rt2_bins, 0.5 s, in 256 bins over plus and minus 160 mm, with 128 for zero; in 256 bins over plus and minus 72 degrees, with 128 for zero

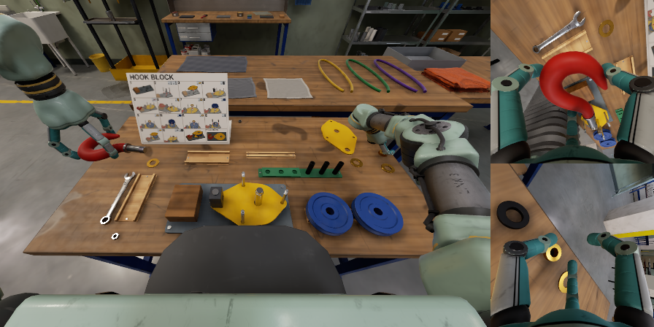R 617 -624 884, 0 -83 -56, -87 -28 41, 53, tips 0 -35 147, 30 17 147, -30 18 147. L 421 394 1055, 0 0 -100, 100 2 0, 93, tips 0 56 146, 46 -27 146, -47 -27 146. Base. Head 0 50. Camera 103 2 1366, 64 0 -77, 0 -100 0

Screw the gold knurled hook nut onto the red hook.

0 128 128 128 128 128 128 159 128 128 128 128 128 128 128 128 128 127 130 128 128 128 129 115 128 128 128 128 128 128 128 128 128 128 128 128 128 128
